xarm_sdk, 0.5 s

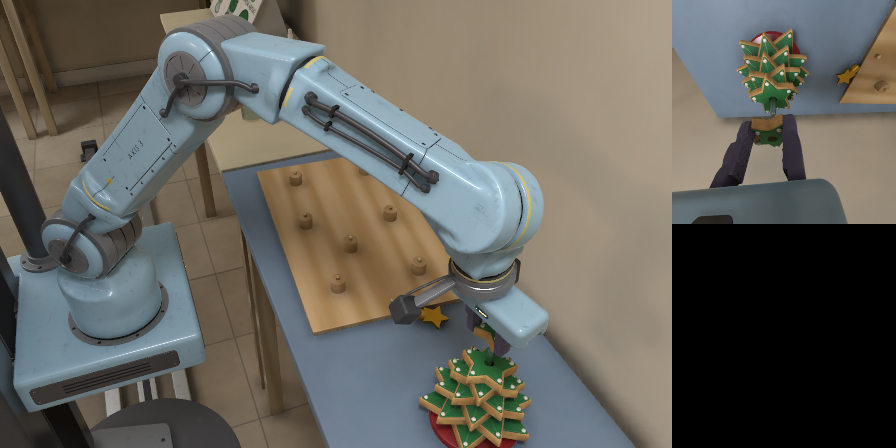R 486 -413 189, 16 6 -98, -23 97 2, 33. Camera 169 -785 719, 27 72 -64, 94 -35 0
arm.set_servo_cartesian([486.3, -412.9, 189.4, 178.7, 9.9, -167.1])
arm.set_gripper_position(389)

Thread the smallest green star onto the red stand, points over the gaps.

arm.set_servo_cartesian([486.3, -412.9, 165.8, 178.6, 9.9, -167.1])
arm.set_gripper_position(347)
